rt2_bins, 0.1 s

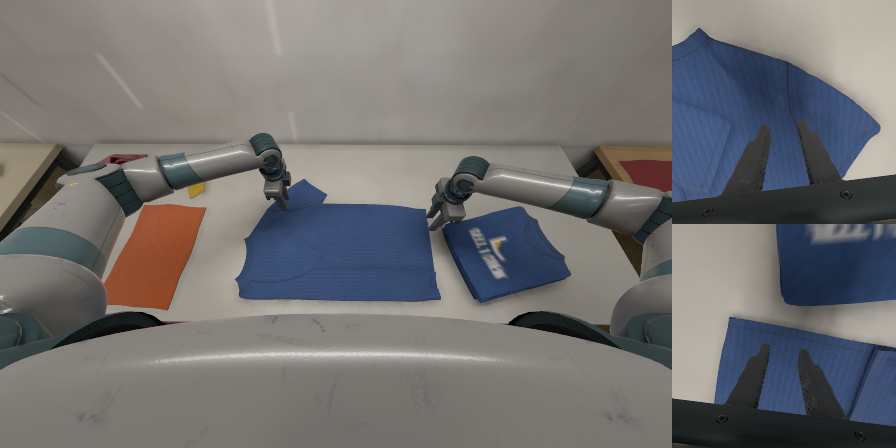R 505 -331 914, 4 0 -100, -100 1 -4, 38. L 584 185 913, 3 0 -100, 100 -1 3, 37. Base. Head 0 62. Camera 120 -1 1627, 47 0 -88, 0 -100 0

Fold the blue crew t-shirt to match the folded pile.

0 133 128 128 127 129 128 180 140 122 128 130 129 128 180 128 128 128 128 128
